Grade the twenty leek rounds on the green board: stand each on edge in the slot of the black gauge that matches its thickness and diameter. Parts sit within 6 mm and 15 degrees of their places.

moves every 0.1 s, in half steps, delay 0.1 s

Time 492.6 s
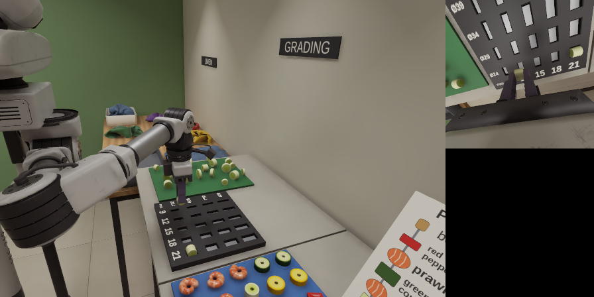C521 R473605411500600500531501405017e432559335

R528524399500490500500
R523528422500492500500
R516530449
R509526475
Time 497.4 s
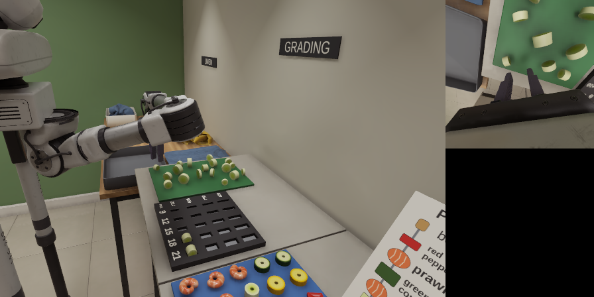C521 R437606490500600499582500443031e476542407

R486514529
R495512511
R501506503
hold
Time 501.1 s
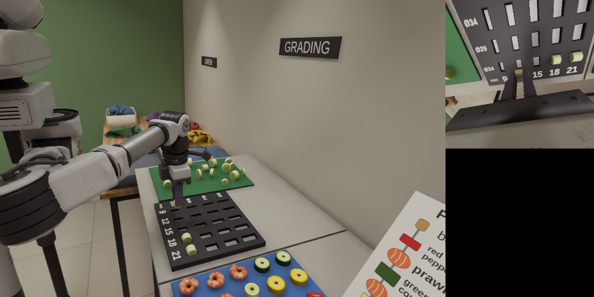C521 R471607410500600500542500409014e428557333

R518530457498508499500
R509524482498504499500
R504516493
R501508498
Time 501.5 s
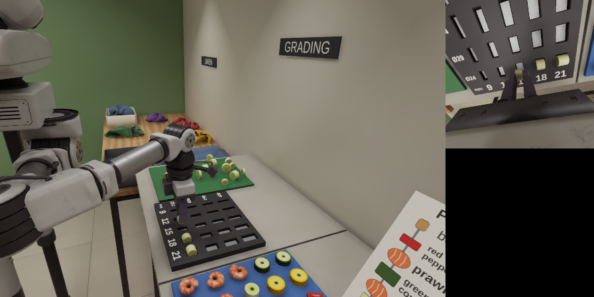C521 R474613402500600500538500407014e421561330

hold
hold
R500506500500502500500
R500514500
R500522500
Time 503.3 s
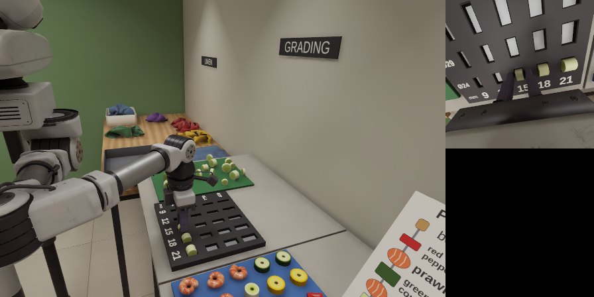C521 R474619402500600500537500407025e421564329

R509458520500502500500
R518454542500506500500
R530460569500510500500
R539468588500512500500
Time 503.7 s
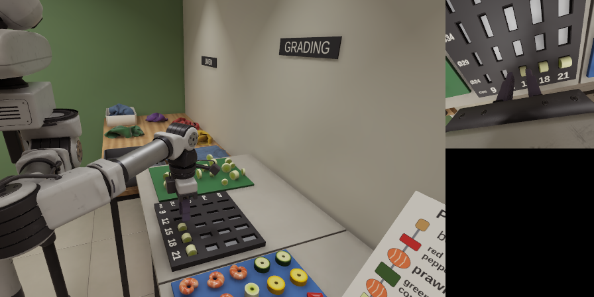C521 R476611406501600500535500406025e426560332

R542476595500512500500
R544482596500512500500
R544486596500512500500
R543490598500514500500
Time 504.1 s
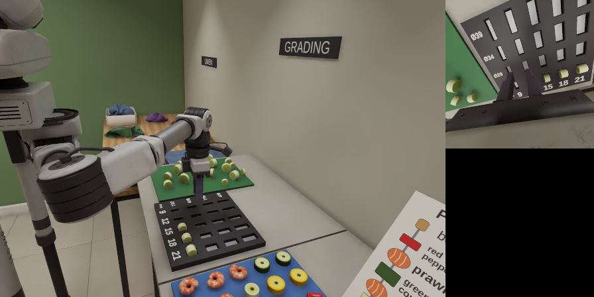C521 R485605425500600500527500404025e446553345

R543494598500514500500
R543498598501512498500
R544502596501512498500e562502586
R544506596501512498500
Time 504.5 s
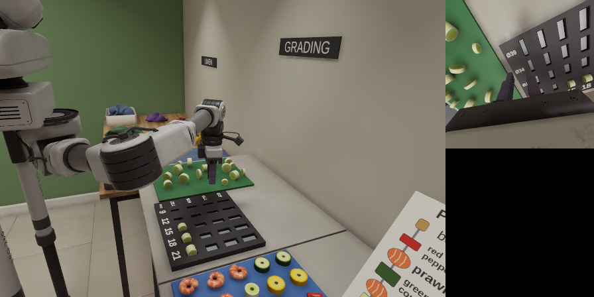C521 R494604445500600499518499402025e461550362

R543512593500512500500
R535516579500510500500
R526518556501508498500
R515518533
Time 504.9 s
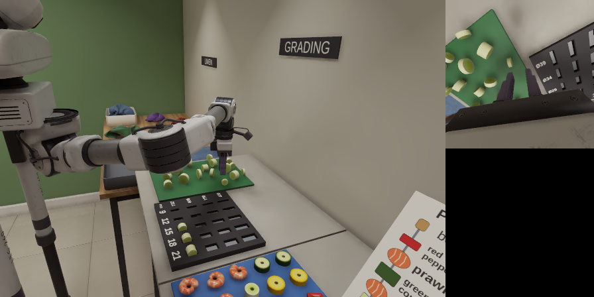C521 R503606464499600499509499400025e472551380

R508514514501502498500
R502508504
hold
R500500500
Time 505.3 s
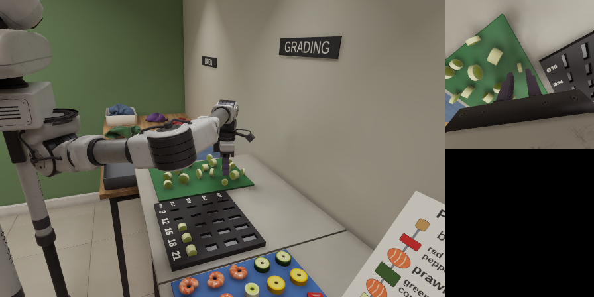C521 R505609468500600499507499400025e474552385

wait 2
R498514499
R498528499500502500500
R500536500
R500534500
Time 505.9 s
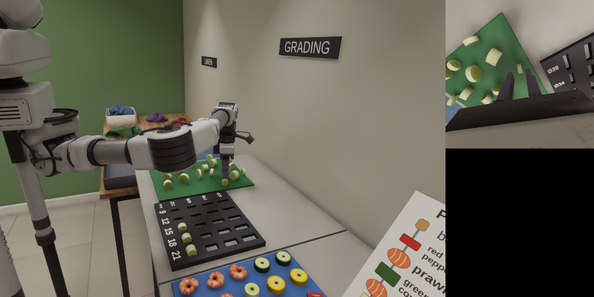C521 R505612468500600500507500400025e474553384

R500526500
R500516500500500500483
R500510500
R500506500
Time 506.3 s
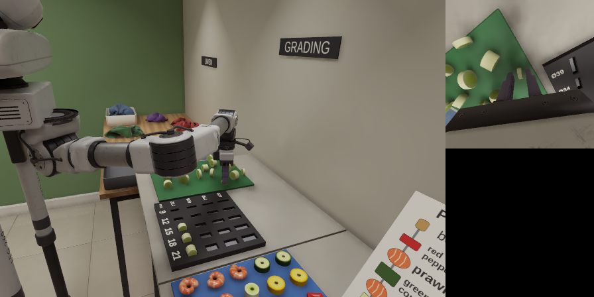C521 R505617468500600499506499400025e474556384

hold
hold
hold
R498486499
R494468494500498500497
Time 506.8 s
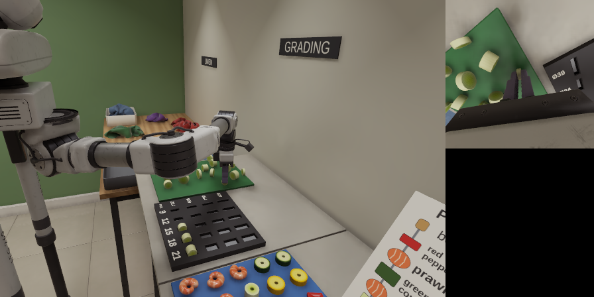C521 R505618468500600499506499400008e474556384

R478452475500494500500
R460446454502490501500
R443452433500488500500
R430464420499484502500
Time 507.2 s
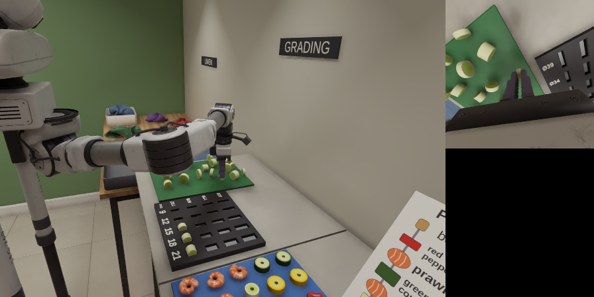C521 R500610464500600500510500401008e471552379

R424478414499482502500
R425488413500482500500e440508411
R423498412500482500500e433514411
R423506412501482503500
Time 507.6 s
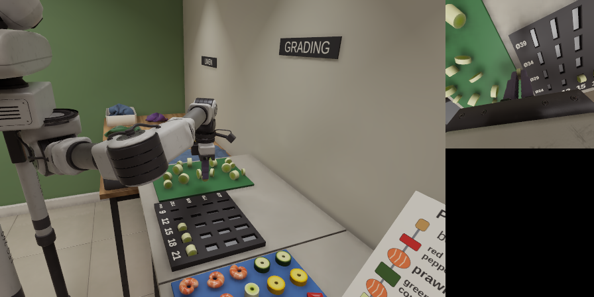C521 R486604447501600500522500402007e460550361

R424516414501484503500
R430526420499484502500
R446536440499488502500
R467538463499492502500
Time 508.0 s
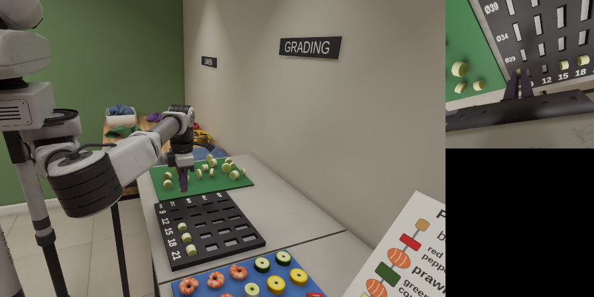C521 R470607429501600500533500406007e444554343

R485530483
R494520494
hold
hold
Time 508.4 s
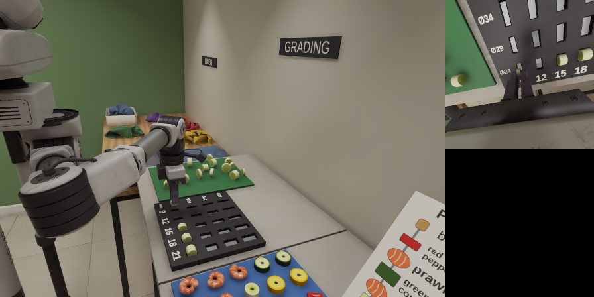C521 R465613424500600500537500407007e438558339

hold
R502508501500498500500
R502516501
R500522500
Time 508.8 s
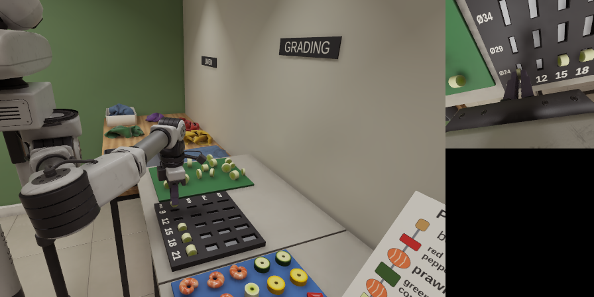C521 R465614425500600500537500407007e439558339

R500526500502500501500
R500522500
R500514500
R500506500
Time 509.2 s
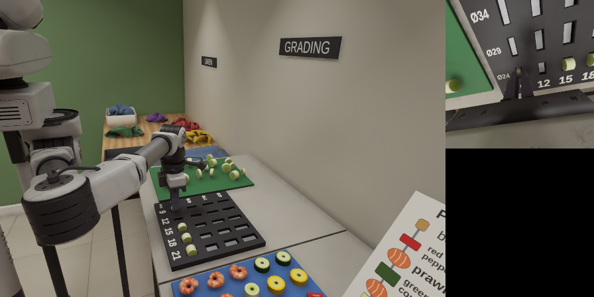C521 R465619425499600501537501407007e439561338

hold
hold
R500502500500500500512
hold
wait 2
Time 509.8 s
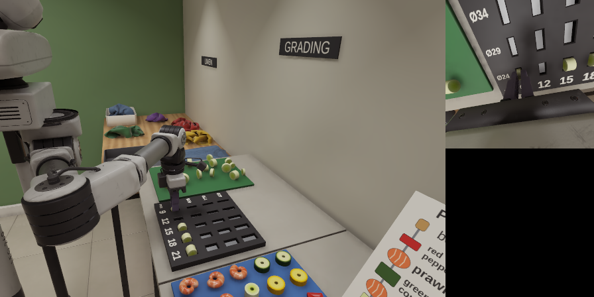C521 R465619425499600501537501407010e439561338

hold
hold
R500492500
R500480500
R503466507500504500500
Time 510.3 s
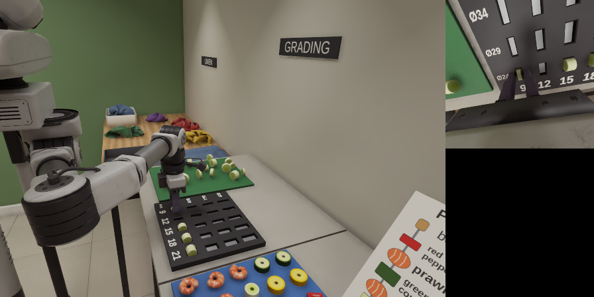C521 R465619425499600501537501407019e439561338

R505458522500514500500
R512456548500528500500e547468539
R520460574500544500500e569462562
R524468593500554500518
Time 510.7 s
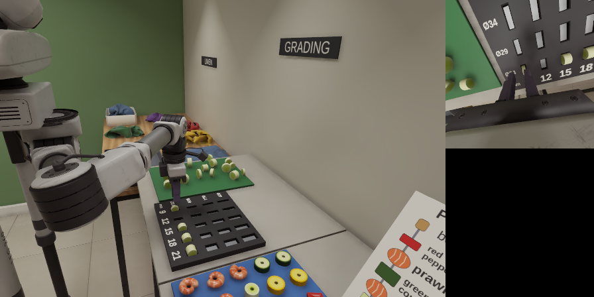C521 R467611429500600501528501404019e443556342

R525476603500560500500
R526484606500562500500
R527488604500562500500
R528490605501562498500
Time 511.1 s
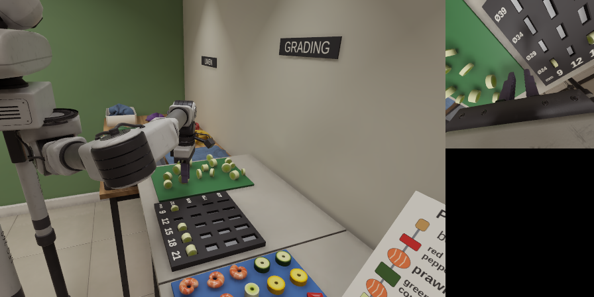C521 R472606449499600500487500401019e459546360

R527494604501564498500e547474602
R526498606500564500500e541480604
R527500604500562500500e536486605
R527504604500562500500e529490604
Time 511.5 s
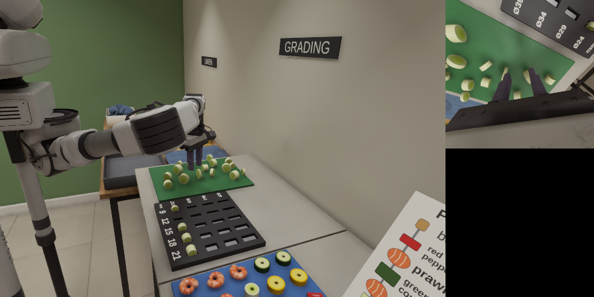C521 R478604471500600500445500417037e469540382

R526510601501560498500e523496599
R521516587501552498500
R517520563501538498500
R510518537500524500500
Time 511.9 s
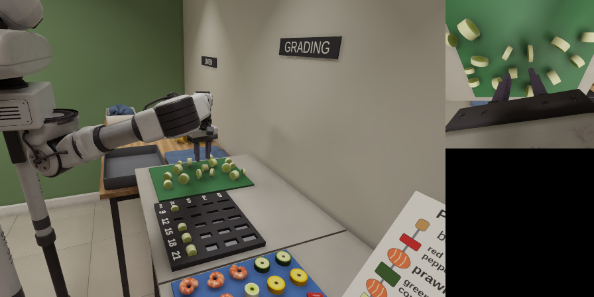C521 R483606492500600499416500446037e474539403

R505514518
R501510506500504500500
hold
hold
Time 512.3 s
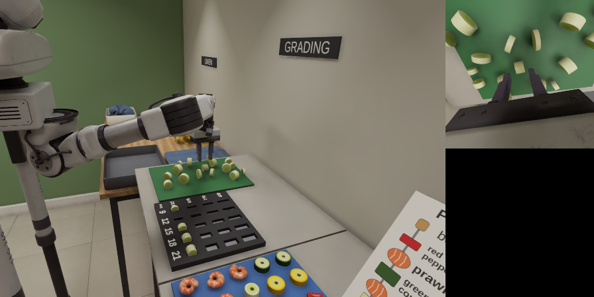C521 R485609497500600499410499456037e475540409

hold
hold
R501512498500498500500
R503524499500496500500
R503532499
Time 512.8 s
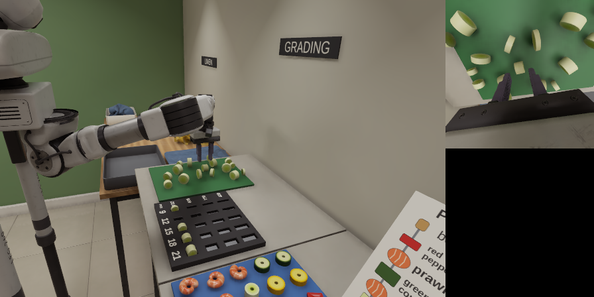C521 R485610497500600499410500456037e475541408

R500532500
R500526500
R500516500500500500481
R500508500
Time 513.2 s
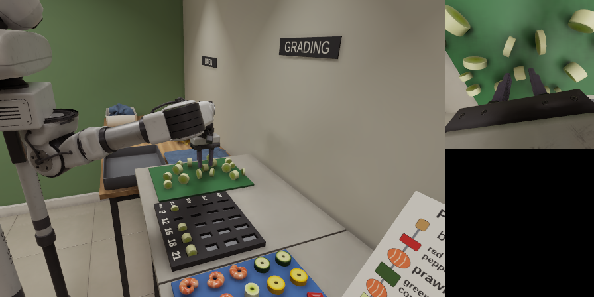C521 R485616497500600499411499454037e476544409

R500506500
hold
hold
hold
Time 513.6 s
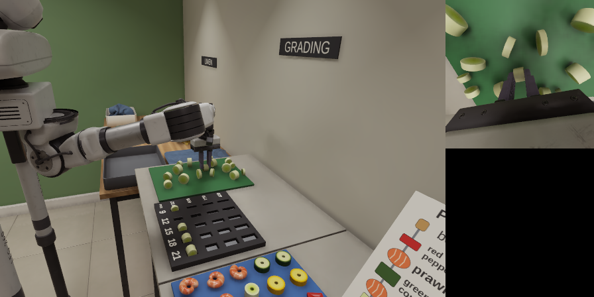C521 R485618497500600499411499454020e477544409

R498488499500498500497
R500476493
R503462469501488498500
R506458442500478500500
R510462416500468500500
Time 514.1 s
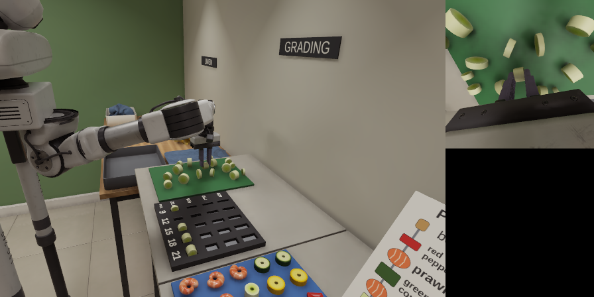C521 R485613494500600499413500451020e476542406

R511470403500464500500
R512478394500460500500
R511482391499460502500e468508397
R511486391499458502500e464516399
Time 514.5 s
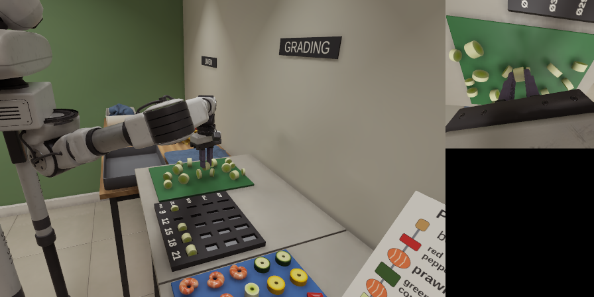C521 R487607475501600500427500431020e471539387

R511490391500458500500
R511492391500458500500
R511494391500460500500
R511496391497458501500
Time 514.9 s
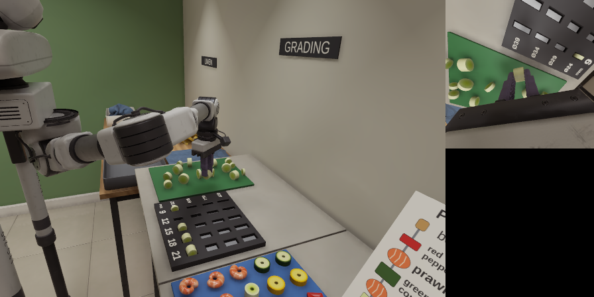C521 R489604452500600501451501413020e462542366

R511498391498458499500
R511500391500458500500
R511502391500458500500
R511504391499458502500
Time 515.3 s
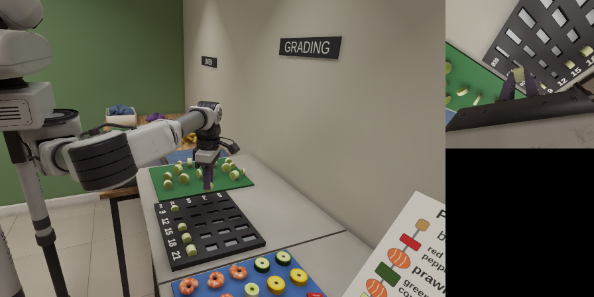C521 R491603430501600501479501402020e449547350

R511506391497458501500
R513510393498460499500
R513512393500460500500
R511518396500460500500
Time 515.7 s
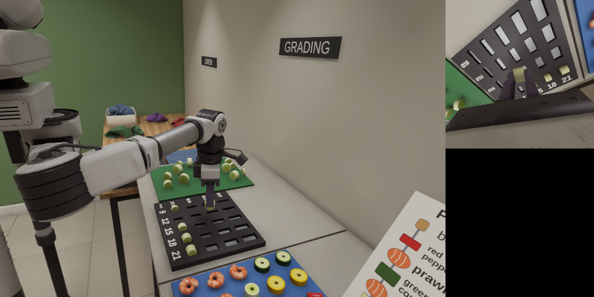C521 R493605407500600500508500400020e436552338

R510524402500462500500
R508528427498470499500e464534478
R505530454498480499500e478530486
R504524479e490518494
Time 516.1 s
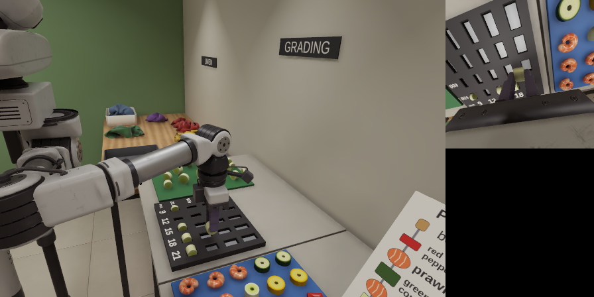C521 R495609388500600501533501406020e425559331

R501516491e495508497
Re500502500
hold
hold
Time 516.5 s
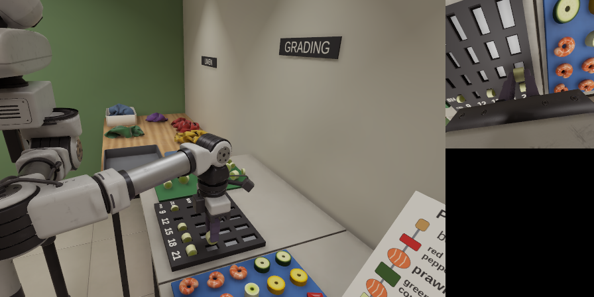C521 R496613385501600500537500407020e424561331

R502500501
hold
hold
R500506500
R498514499502500501500
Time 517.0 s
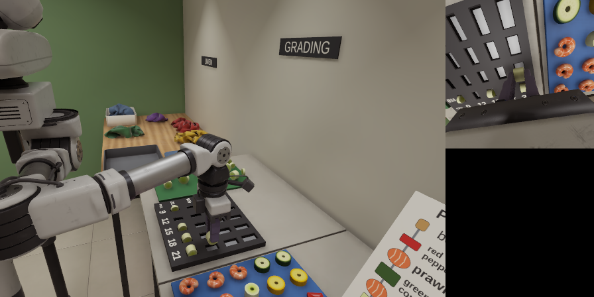C521 R496613385501600500537500407020e424562331

R498522499
R500526500
R500522500
R500514500
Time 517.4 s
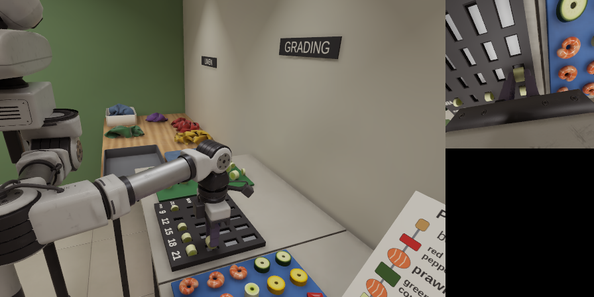C521 R496617385500600501537501407020e424564330

R500506500
hold
hold
R500502500500500500511
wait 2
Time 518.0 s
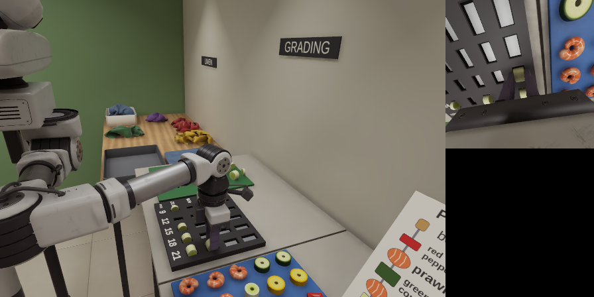C521 R496619385500600501537501407020e424565330

hold
hold
hold
R500492500
R500478500
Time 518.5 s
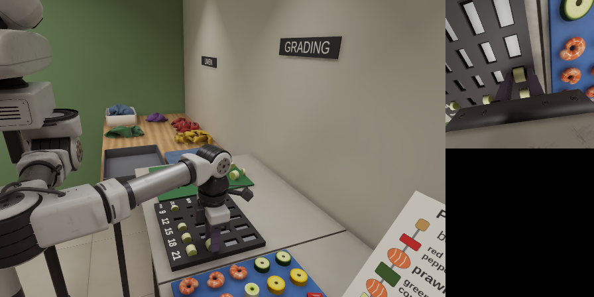C521 R495619385500600501537501407031e424565330

R498464503
R493454512
R483452532499500502503
R467458557
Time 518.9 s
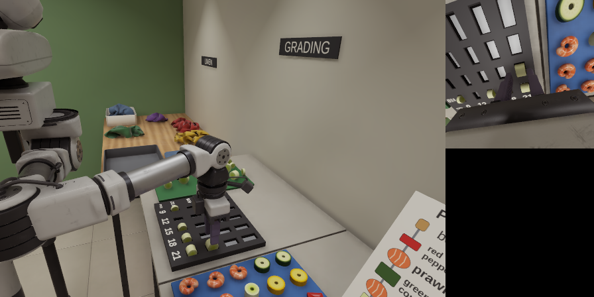C521 R495613386500600501537501407031e424561331

R454468580500500500500
R447476592
R445484595
R445490595
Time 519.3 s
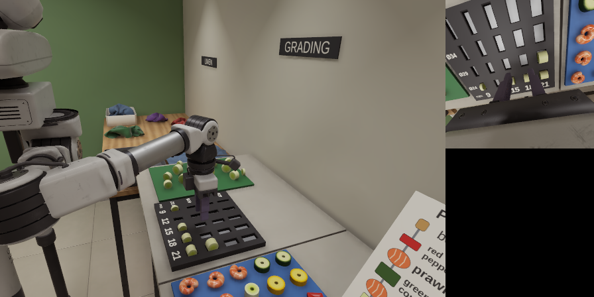C521 R487605401500600500537500407034e428556333

R445494595500502500500
R444496597
R444496597
R446500598e566480553
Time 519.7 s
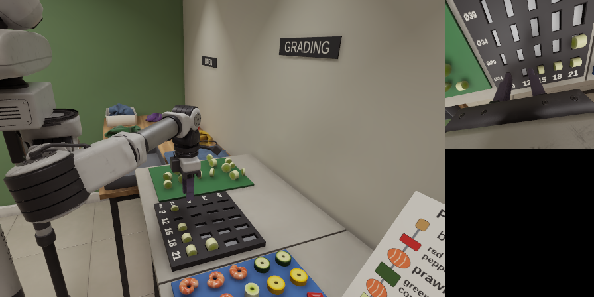C521 R475603421501600500536500407034e437550339

R447502596e569482562
R445506595501502503500
R446510594
R446514594
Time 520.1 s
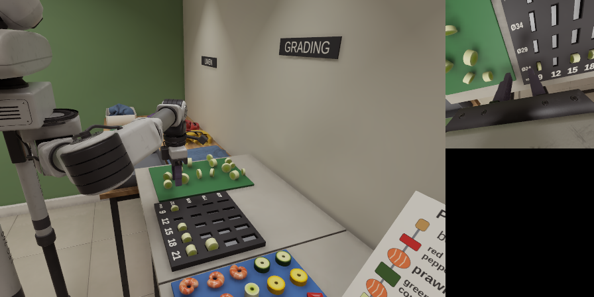C521 R464604441500600500536500407034e451545352

R453518582
R463520562
R478518538
R490514520
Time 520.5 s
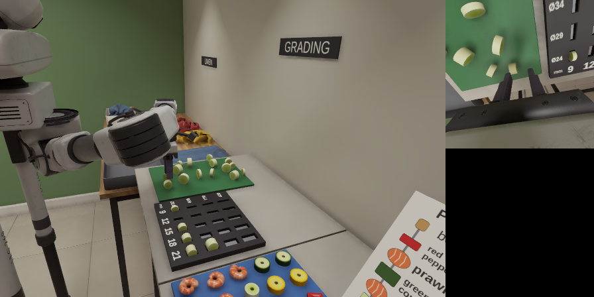C521 R455607458500600500535500406034e463541369

R497510508
hold
hold
hold
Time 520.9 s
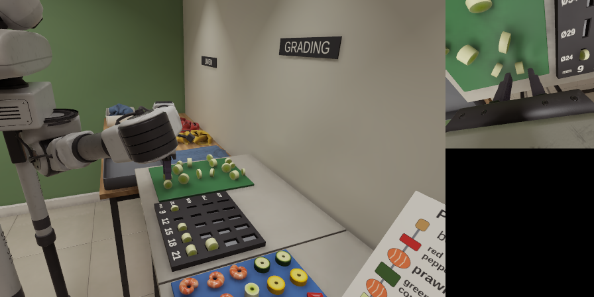C521 R453610460499600500535500406034e465542372

hold
R501512498500502500500
R501524498
R502532501
R502530501
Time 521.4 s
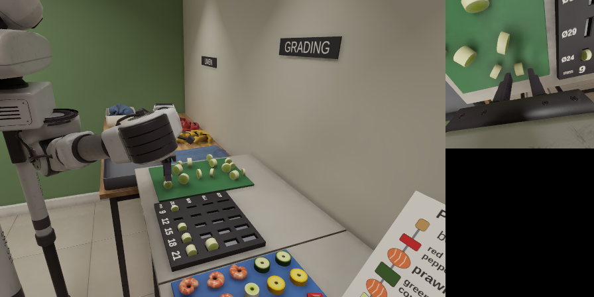C521 R453612460499600500534500406034e465543372

R500524500
R498516499500500500481
R500508500
R500504500
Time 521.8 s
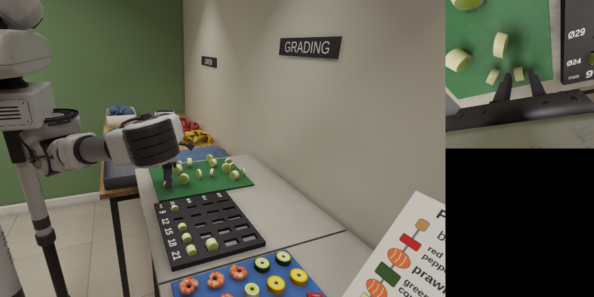C521 R453617460499600500534500406034e466545372

R500502500
hold
hold
hold
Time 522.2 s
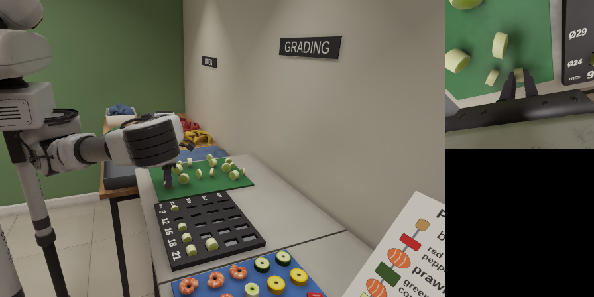C521 R453618460499600500534500406017e466545372

hold
R500488500500500500497
R502474497e494494491
R514458478e479490470
R527452453e462494443
R541456431e448500425
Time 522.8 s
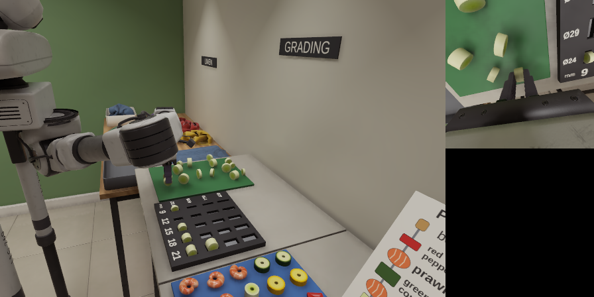C521 R454613459499600500535500406017e464544370

R548466419500498500500e441510418
R553476413
R555484409
R555490409
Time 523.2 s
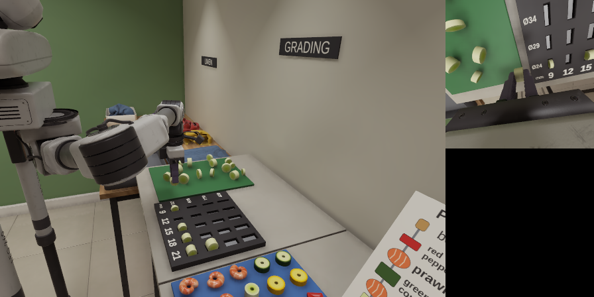C521 R464605443499600500535501406017e452545353

R555492409498498499500
R555496409
R555502409
R555506409500500500500
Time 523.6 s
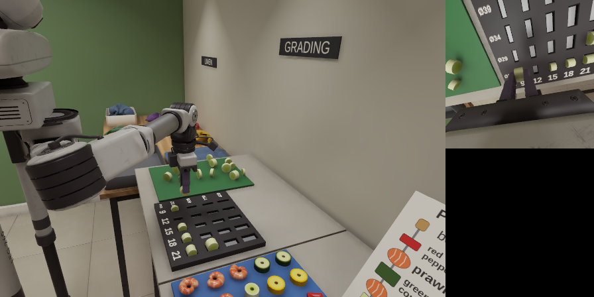C521 R475603424500600500536500407017e439549341

R555512409500498500500
R553520413
R550526420
R536532442
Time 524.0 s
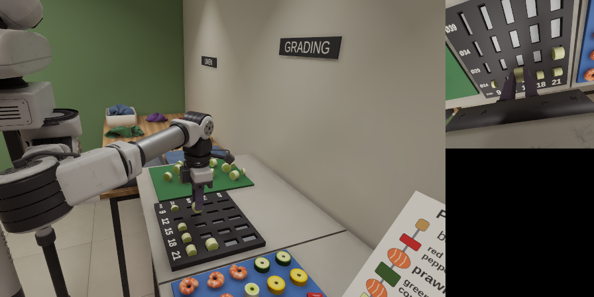C521 R486606405499600500537501407017e430554335

R521532466
R510526485
R502516497
hold
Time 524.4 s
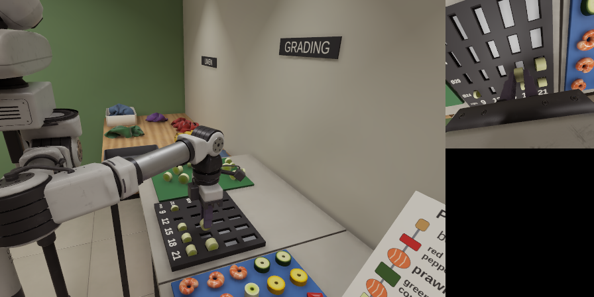C521 R491612396499600500537500407017e428558333

hold
hold
R500506500
R500516500
